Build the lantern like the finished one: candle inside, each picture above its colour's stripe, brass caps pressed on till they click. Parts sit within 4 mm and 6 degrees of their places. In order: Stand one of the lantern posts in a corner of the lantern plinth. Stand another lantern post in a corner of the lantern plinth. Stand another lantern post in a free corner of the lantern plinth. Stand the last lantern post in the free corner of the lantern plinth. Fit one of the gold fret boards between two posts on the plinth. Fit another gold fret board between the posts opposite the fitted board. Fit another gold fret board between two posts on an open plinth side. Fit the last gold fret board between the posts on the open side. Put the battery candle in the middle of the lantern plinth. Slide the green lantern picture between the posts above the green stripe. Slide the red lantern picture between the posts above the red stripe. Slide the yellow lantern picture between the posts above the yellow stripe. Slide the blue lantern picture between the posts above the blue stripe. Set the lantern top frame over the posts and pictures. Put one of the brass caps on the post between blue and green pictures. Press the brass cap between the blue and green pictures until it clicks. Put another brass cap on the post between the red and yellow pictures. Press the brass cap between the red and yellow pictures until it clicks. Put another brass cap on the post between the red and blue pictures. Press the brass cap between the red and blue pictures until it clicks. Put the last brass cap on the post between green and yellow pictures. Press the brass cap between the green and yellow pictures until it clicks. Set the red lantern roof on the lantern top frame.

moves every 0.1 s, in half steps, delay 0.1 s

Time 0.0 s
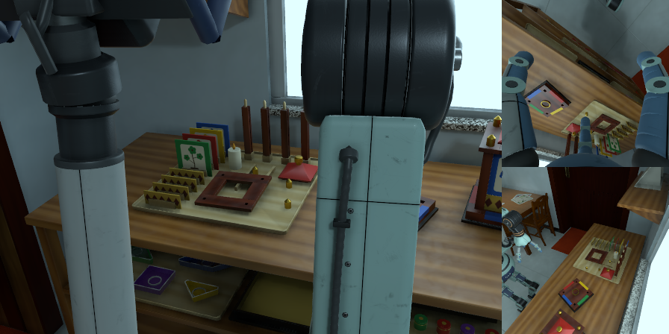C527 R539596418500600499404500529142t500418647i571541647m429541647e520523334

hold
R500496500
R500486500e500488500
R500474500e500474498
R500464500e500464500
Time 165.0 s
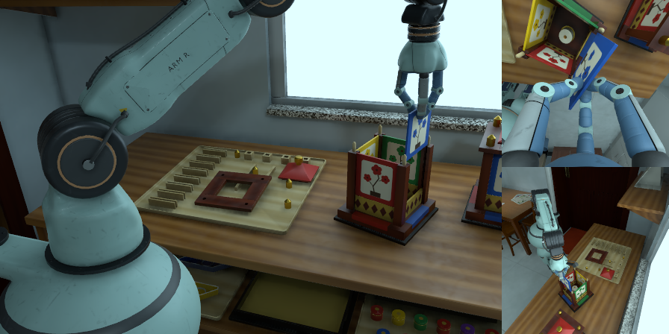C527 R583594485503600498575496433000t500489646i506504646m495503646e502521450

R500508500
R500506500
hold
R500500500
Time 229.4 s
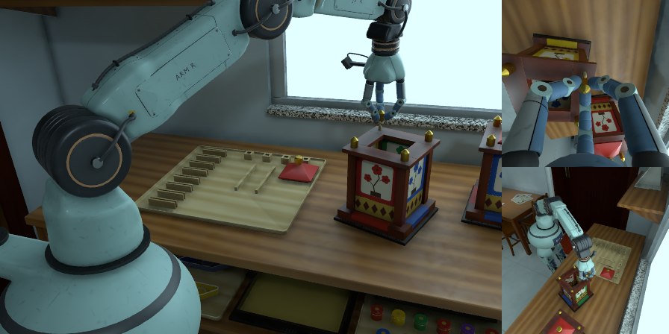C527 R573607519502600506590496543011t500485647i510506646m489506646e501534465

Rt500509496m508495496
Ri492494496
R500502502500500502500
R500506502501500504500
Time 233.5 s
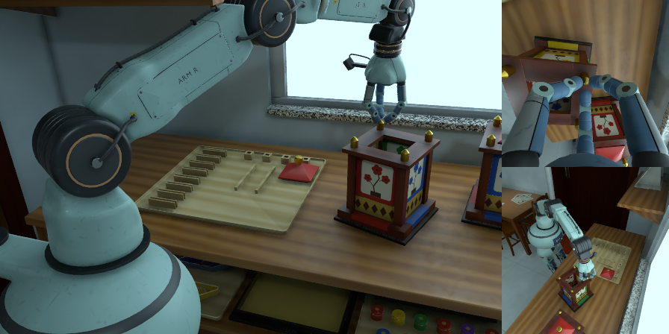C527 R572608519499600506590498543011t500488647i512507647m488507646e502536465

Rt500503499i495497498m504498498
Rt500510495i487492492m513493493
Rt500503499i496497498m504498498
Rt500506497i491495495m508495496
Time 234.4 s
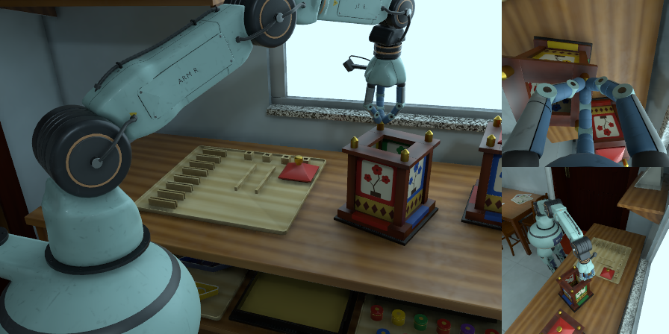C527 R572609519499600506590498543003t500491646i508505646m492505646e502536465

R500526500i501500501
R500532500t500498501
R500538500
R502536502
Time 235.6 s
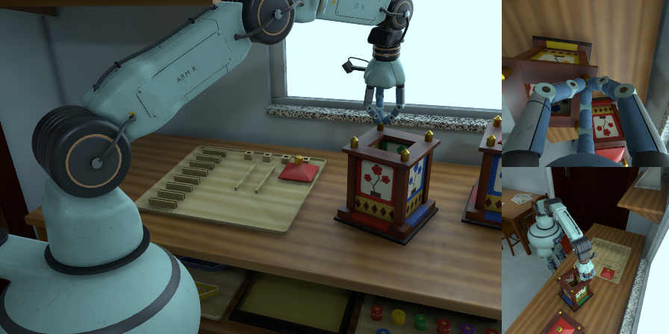C527 R572608519500600507590497543005t500491645i510506646m491506646e501534465

R458480531498496500500t500483501i514508500m485508500
R435506550498492500500t500485502m487507501
R424530560498490498500t500488502m489506501
R419540563496488499500t500495501i505502501
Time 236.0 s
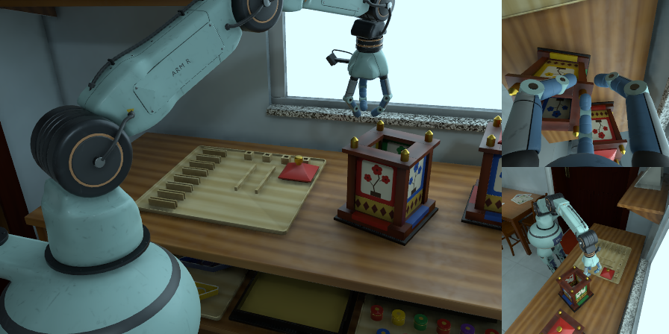C527 R562607527500600506588497547032t500476646i521513646m479512646e497530468

R419544563496488501500
R421546563496490501500m499500500
R423550562496490501500
R424554562498490500500
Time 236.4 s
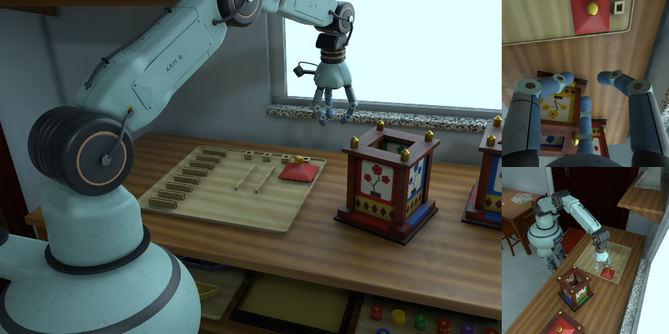C527 R542618542500600502583499555039t500472647i524514647m476514647e486530478

R428562558498490500500
R435568550498492500500
R451572540498494500500
R468570527
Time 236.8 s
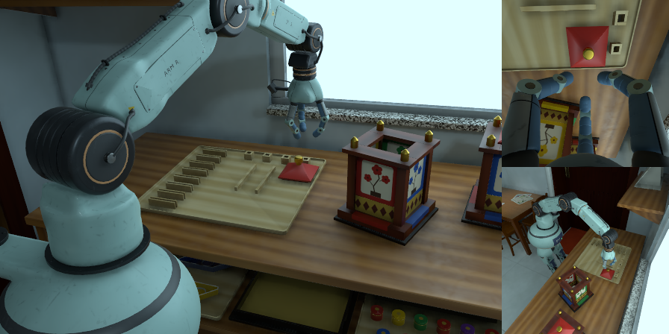C527 R528632553500600500580500560039t500472647i524514647m476514647e481537486

R484558515500498500500
R493540505
R498522500
hold
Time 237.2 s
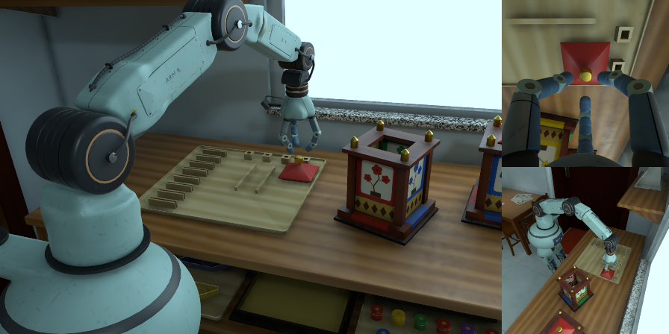C527 R526642555500600500579500561039t500472647i524514647m476514647e481543489

hold
hold
R502508500
R502516500
R502528498
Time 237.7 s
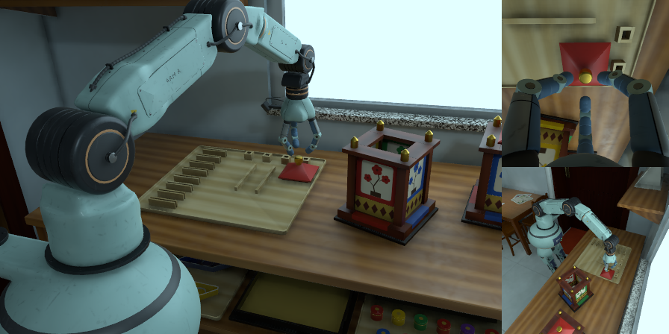C527 R526644555500600500579500561039t500472647i524514647m476514647e481544489

R502534500500498500500
R500532500
R500524500
hold
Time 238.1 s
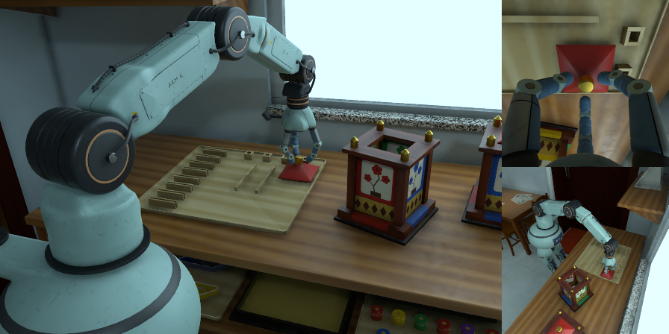C527 R526650554500600500579500562039t500472647i524514647m476514647e482547490

hold
R500500500
hold
Rt500506500i495497500m504498500
hold
Rt500506500i495497500m504498500
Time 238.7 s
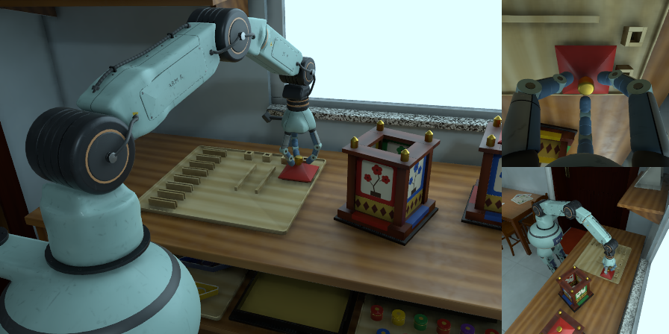C527 R526650554500600500579500562038t500473647i524513647m476514647e482548490

Rt500506500i495497500m504497500
Rt500506500i495497500m504497500
Rt500506500i495497500m504498500
Rt500501500i499499500m505498500
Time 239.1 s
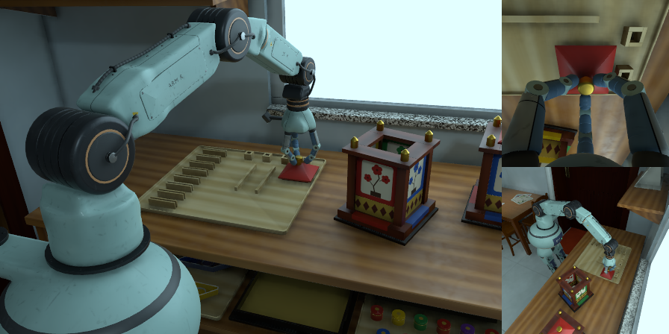C527 R526650554500600500579500562023t500482647i517510647m482510647e482548490

Rm505498500
Ri500499499m505497500
Rt500506498i493496497m504498498
Rt500512495i486492493m509495494
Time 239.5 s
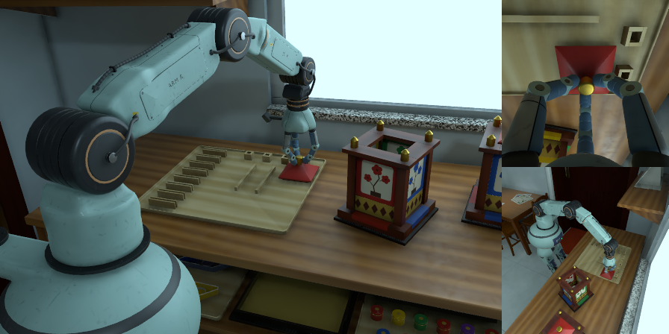C527 R526650554500600500579500562021t500482647i518510647m486508647e482548490

Rt500514493i483491491m512493492
R500496500t500512495
R500474500t500512495i485490492
R500448500m513492493
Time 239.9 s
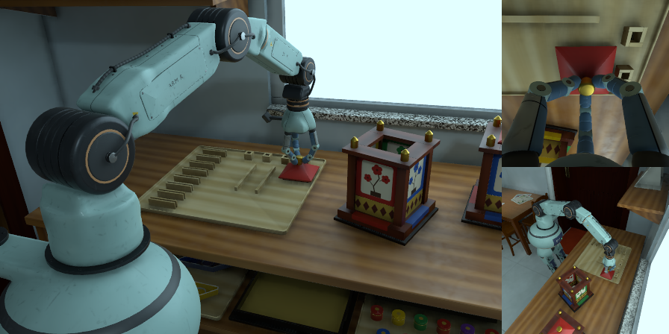C527 R526650554500600500579500562018t500484647i516510647m486508646e482547489

R500422500
R500402498t500512494i484489491
R500388498t500514493i482488490m515491491
R500382498t500515492i480487488m517490490
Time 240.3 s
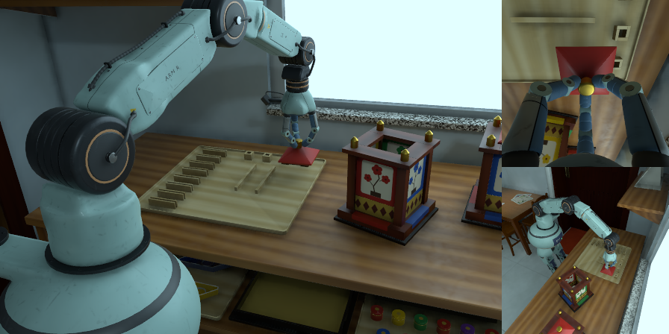C527 R526635555500600500579500562018t500484647i516510647m486508646e480539487

R503382495t500516492m518490489
R510386488500502500500
R527400466500506500500
R546418442498510502500
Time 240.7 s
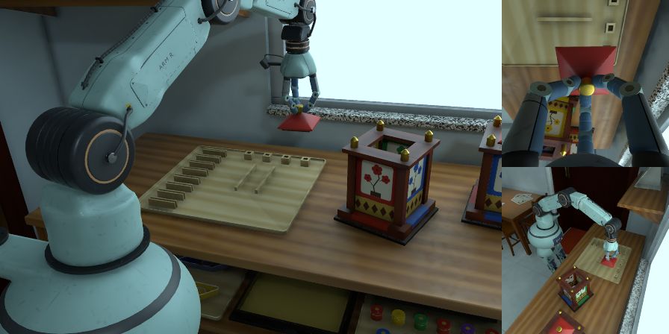C527 R527609553500600501579499561017t500485647i516510647m486508646e478528483

R563446422498514502500
R572468412500516500500
R573484410500516500500
R575492410498514500500
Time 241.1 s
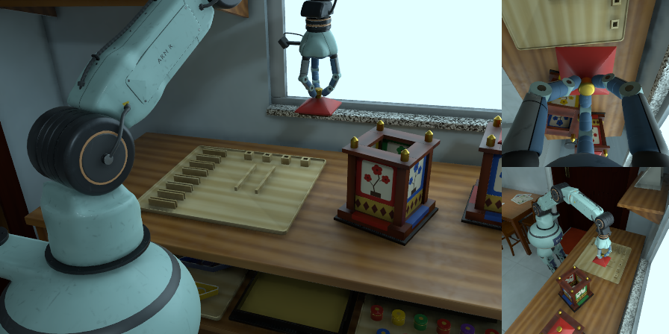C527 R540597538500600501585500553017t500485647i516510647m486508646e483520473

R575498408498514500500
R577498407500516500500
R575496410500516500500
R573498410498516500500
